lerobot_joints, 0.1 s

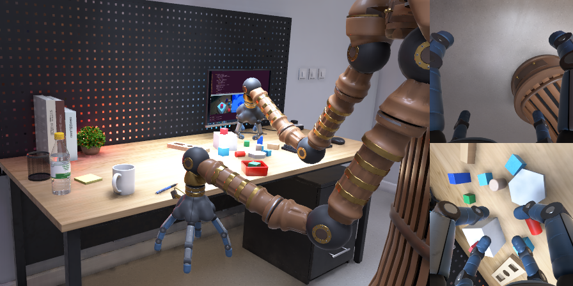R joints 65 28 -16 99 -13 -100 -100, 444 -871 871, 1 -54 -84, 70 61 -38, 64, tips 0 -42 179, 42 0 179, 0 42 179, -42 0 179. L joints -27 16 -2 92 0 -108 118, 586 -28 668, 0 0 -100, 0 -100 0, 195, tips 0 110 179, 110 0 179, 0 -110 179, -110 0 179. Torso joints 303. Camera 434 1102 1279, 9 -97 -23, -99 -10 5
{"right_j1.pos": 65.2, "right_j2.pos": 27.8, "right_j3.pos": -16.1, "right_j4.pos": 99.5, "right_j5.pos": -13.0, "right_j6.pos": -100.3, "right_j7.pos": -100.2, "right_grip.pos": 33, "right_thumb_x.pos": 0.0, "right_thumb_y.pos": -41.7, "right_thumb_z.pos": 178.8, "right_index_x.pos": 41.8, "right_index_y.pos": 0.4, "right_index_z.pos": 178.5, "right_middle_x.pos": 0.4, "right_middle_y.pos": 41.7, "right_middle_z.pos": 178.6, "right_ring_x.pos": -41.9, "right_ring_y.pos": 0.0, "right_ring_z.pos": 178.7, "left_j1.pos": -26.7, "left_j2.pos": 16.3, "left_j3.pos": -1.6, "left_j4.pos": 91.9, "left_j5.pos": 0.4, "left_j6.pos": -108.1, "left_j7.pos": 118.4, "left_grip.pos": 100, "left_thumb_x.pos": 0.0, "left_thumb_y.pos": 109.8, "left_thumb_z.pos": 178.8, "left_index_x.pos": 109.9, "left_index_y.pos": 0.0, "left_index_z.pos": 178.8, "left_middle_x.pos": 0.0, "left_middle_y.pos": -109.9, "left_middle_z.pos": 178.8, "left_ring_x.pos": -109.8, "left_ring_y.pos": 0.0, "left_ring_z.pos": 178.8, "t1.pos": 303.2}

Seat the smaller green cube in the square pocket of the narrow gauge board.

{"right_j1.pos": 65.6, "right_j2.pos": 29.8, "right_j3.pos": -15.5, "right_j4.pos": 96.8, "right_j5.pos": -12.2, "right_j6.pos": -99.5, "right_j7.pos": -100.9, "right_grip.pos": 33, "right_thumb_x.pos": 0.0, "right_thumb_y.pos": -41.9, "right_thumb_z.pos": 178.9, "right_index_x.pos": 42.1, "right_index_y.pos": 0.4, "right_index_z.pos": 178.7, "right_middle_x.pos": 0.4, "right_middle_y.pos": 42.0, "right_middle_z.pos": 178.7, "right_ring_x.pos": -42.1, "right_ring_y.pos": 0.0, "right_ring_z.pos": 178.6, "left_j1.pos": -26.7, "left_j2.pos": 16.3, "left_j3.pos": -1.6, "left_j4.pos": 91.8, "left_j5.pos": 0.4, "left_j6.pos": -108.1, "left_j7.pos": 118.4, "left_grip.pos": 100, "left_thumb_x.pos": 0.0, "left_thumb_y.pos": 109.8, "left_thumb_z.pos": 178.8, "left_index_x.pos": 109.9, "left_index_y.pos": 0.0, "left_index_z.pos": 178.8, "left_middle_x.pos": 0.0, "left_middle_y.pos": -109.8, "left_middle_z.pos": 178.8, "left_ring_x.pos": -109.8, "left_ring_y.pos": 0.0, "left_ring_z.pos": 178.8, "t1.pos": 303.2}
